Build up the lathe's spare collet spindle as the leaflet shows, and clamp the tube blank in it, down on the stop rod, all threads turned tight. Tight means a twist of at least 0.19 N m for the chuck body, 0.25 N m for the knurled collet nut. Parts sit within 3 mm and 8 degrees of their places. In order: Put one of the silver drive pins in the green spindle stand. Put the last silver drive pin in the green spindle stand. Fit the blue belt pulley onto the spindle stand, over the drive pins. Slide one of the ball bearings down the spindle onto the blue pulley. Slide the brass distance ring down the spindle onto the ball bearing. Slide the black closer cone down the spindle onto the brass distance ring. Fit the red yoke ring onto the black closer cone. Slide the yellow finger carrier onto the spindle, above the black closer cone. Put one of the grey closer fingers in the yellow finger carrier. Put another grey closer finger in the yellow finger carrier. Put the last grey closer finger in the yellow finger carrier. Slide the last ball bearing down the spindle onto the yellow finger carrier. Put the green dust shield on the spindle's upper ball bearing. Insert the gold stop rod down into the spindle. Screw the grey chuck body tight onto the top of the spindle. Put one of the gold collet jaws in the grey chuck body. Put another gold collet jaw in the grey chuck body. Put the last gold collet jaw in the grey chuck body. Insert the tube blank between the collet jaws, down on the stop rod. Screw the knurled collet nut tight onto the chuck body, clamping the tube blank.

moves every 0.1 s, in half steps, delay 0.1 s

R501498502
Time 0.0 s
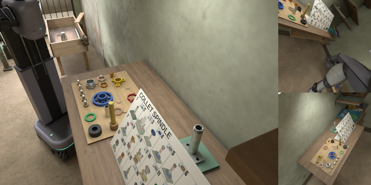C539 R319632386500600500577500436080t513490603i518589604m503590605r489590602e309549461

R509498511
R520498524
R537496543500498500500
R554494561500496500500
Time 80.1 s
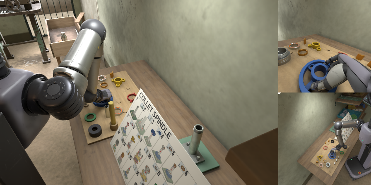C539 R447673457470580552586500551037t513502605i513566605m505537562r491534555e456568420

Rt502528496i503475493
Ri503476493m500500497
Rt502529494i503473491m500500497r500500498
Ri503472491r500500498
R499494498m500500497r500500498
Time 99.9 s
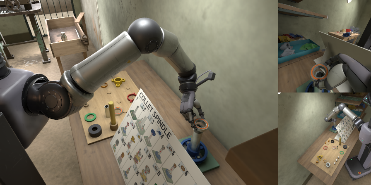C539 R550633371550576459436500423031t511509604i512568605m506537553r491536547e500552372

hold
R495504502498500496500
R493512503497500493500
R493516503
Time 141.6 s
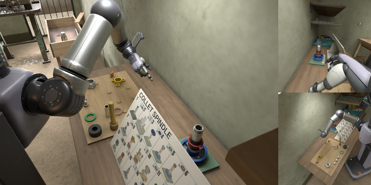C539 R509623438568573503505498400053t513495604i512583605m506537562r492534555e472548403

R497498499
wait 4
R497498497
hold
hold
hold
B500501500
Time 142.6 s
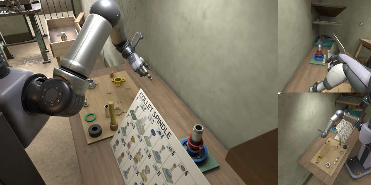C539 R509623438568573503507498400053t513495604i512583605m506537562r492534555e472548403

B497509500
B493523500
R492494497502500499500 B490535500
B490537500
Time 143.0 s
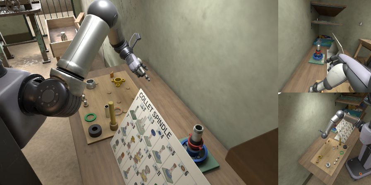C539 R504624438568574503506498400053t513495604i512583605m506537562r492534555e467547403

B493528500
R506502499 B497513500
hold
hold
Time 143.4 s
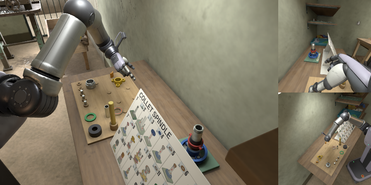C539 R491623437568573504507499400053t513495604i512583605m506537562r492534555e455547402

hold
hold
hold
hold
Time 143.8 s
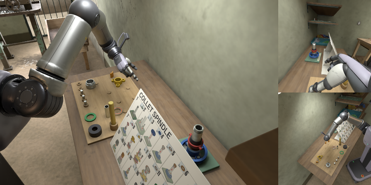C539 R493623437568573504507499400053t513495604i512583605m506537562r492534555e456547402

hold
hold
hold
hold
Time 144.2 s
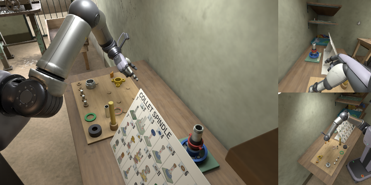C539 R493624437568573504507499400053t513495604i512583605m506537562r492534555e456547402

R492500506500494500500t500505500i501495500
R487502515500486500500t500507501i501494501
R478504529500476500500t499504500i500497500
R469508542501468502500t500507501i500494501
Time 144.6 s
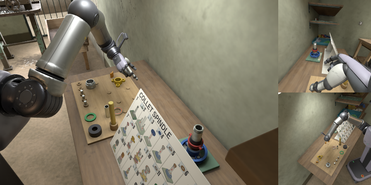C539 R492624439568573507511499401046t513500605i513579606m506537562r492534555e455547403

R458512558501462502500t500513501i500487501m500500498r500500498
R450518570501458502500t500503500i500497500m499500500r500500501
R446522581499454503500t500496499i500505499m500500501r500500501
R442526585499452503500
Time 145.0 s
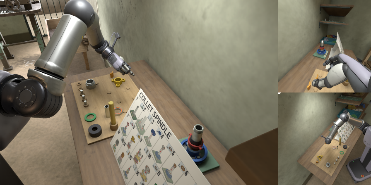C539 R486626449564574521531499405034t513507605i513571606m505537561r492534555e452548405

R441530588499452503500m500500501
R441534588501452502500
R441540590501452502500
R440548590501452502500
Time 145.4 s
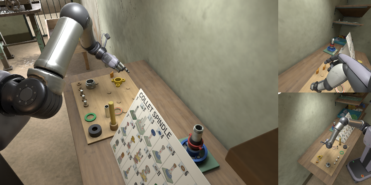C539 R476632464555575536555499416045t513501604i513579605m505537562r492534556e446552411

R441556590499452503500
R441564590499452503500
R445576584499454503500
R451588577501458502500
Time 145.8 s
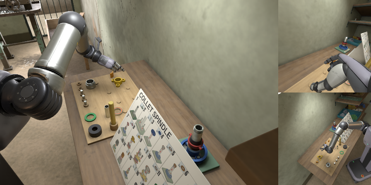C539 R467641479543576548575500434045t513500604i513579605m505537562r492534556e441561416

R461594559501466502500
R470590542500474500500
R484574523
R491556510
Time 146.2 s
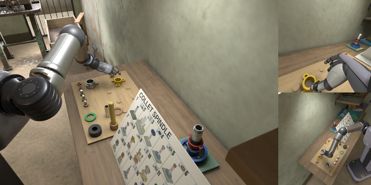C539 R460656489533577555586500449045t513500604i513579605m505537562r492534556e436573421

R497532503
hold
hold
hold
